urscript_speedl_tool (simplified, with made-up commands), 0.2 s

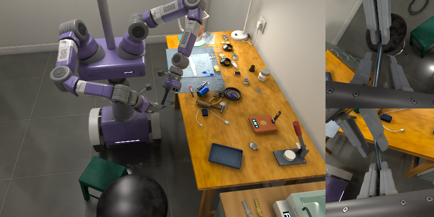R -47 923 826, 65 71 26, 51 -16 -85, 10. L -3 925 858, -35 66 -67, -43 52 74, 32. Camera 1057, -1 75 67, 100 2 0

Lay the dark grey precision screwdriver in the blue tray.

right: speedl(in_tool([0.000, 0.000, 0.000, 0.00, 0.00, 0.00]), a=5)
right: rq_move(255)
left: speedl(in_tool([0.002, 0.000, 0.013, 0.00, 0.00, 0.00]), a=5)
left: rq_move(167)
